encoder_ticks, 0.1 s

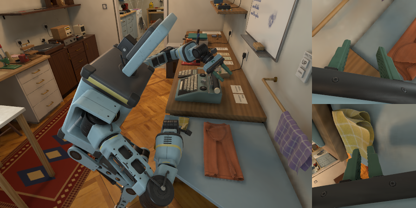R joints 92 32 -82 129 58 -48 96, 354 65 781, 2 77 -64, -2 -64 -77, 13. L joints 124 65 -71 113 81 -49 -18, 611 235 1033, 71 -50 -50, -71 -50 -50, 49. Torso joints 299. Base. Camera 424 -732 1459, -18 82 -55, 98 19 -4
3098,2410,1111,3511,2713,1497,3141,13,3456,2782,1241,3329,2974,1485,1845,49,299,0,0,2048

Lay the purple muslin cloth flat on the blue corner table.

3105,2437,1120,3535,2716,1488,3141,13,3456,2782,1241,3329,2974,1485,1845,49,299,0,0,2048
